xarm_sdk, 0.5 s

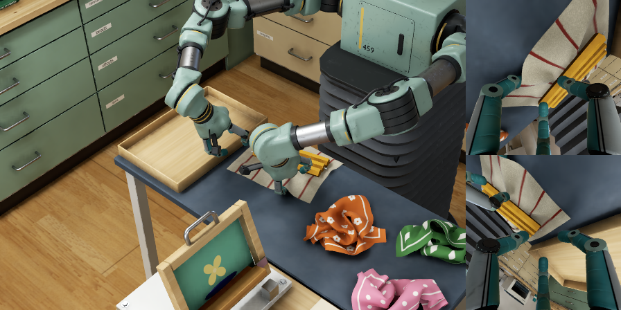R 502 -175 89, -52 11 -85, 23 -94 -26, 54, tips 0 -35 146, 30 18 147, -30 17 147. L 462 -23 33, -50 -18 -85, -11 -96 27, 54, tips 0 35 147, 30 -17 147, -31 -17 147. Base. Camera 1529 852 1324, -53 -53 -66, -68 74 -5
right.set_servo_cartesian([502.2, -174.8, 88.6, -162.8, 27.3, 22.0])
right.set_gripper_position(323)
right.move_thumb(0.0, -35.1, 146.5)
right.move_index(30.5, 17.5, 146.5)
right.move_middle(-30.2, 17.4, 146.7)
left.set_servo_cartesian([461.9, -23.1, 33.4, 162.6, 27.4, -14.5])
left.set_gripper_position(321)
left.move_thumb(0.0, 34.6, 146.8)
left.move_index(30.1, -17.5, 147.2)
left.move_middle(-30.5, -17.2, 146.8)
base.move(0.0, 0.0, 0.0)

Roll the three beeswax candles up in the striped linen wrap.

right.set_servo_cartesian([502.5, -173.9, 89.3, -162.8, 27.3, 22.0])
right.set_gripper_position(324)
right.move_thumb(0.0, -35.2, 146.4)
right.move_index(30.6, 17.5, 146.5)
right.move_middle(-30.7, 17.2, 146.6)
left.set_servo_cartesian([458.6, -13.0, 33.0, 162.6, 27.4, -14.5])
left.move_thumb(0.0, 34.7, 146.8)
left.move_index(30.1, -17.6, 147.1)
left.move_middle(-30.2, -17.2, 146.7)
